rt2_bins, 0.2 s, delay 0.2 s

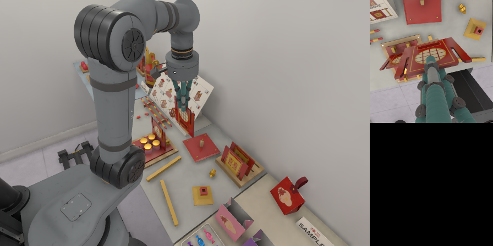R 498 175 1068, 7 0 -100, 47 -88 4, 10. Base. Camera 165 -252 1505, 45 56 -70, 80 -59 5

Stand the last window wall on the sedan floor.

0 99 153 126 129 131 128 241 128 128 128
